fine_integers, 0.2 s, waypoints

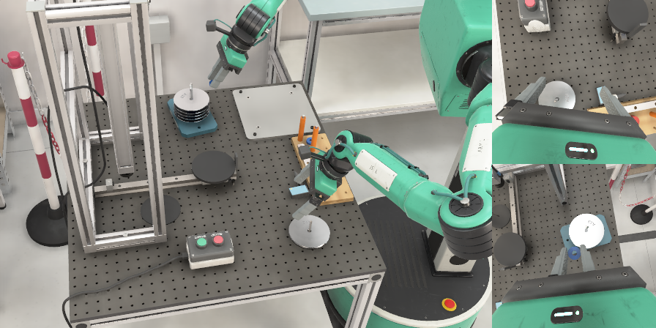R 706 -69 162, 49 12 -87, 24 -97 0, 25. L 480 299 95, 50 -4 -86, -9 -100 0, 110. Base. Camera 651 1314 1231, -2 -70 -71, -100 -1 4
70640,-6896,16151,-29553,-3570,-7942,2496,47962,29932,9532,30086,-1284,8152,11000,0,0,0

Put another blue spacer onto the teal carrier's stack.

76902,-8886,15728,-29631,-3226,-8036,1825,45080,33696,4727,30225,-916,8140,11000,-2,0,1
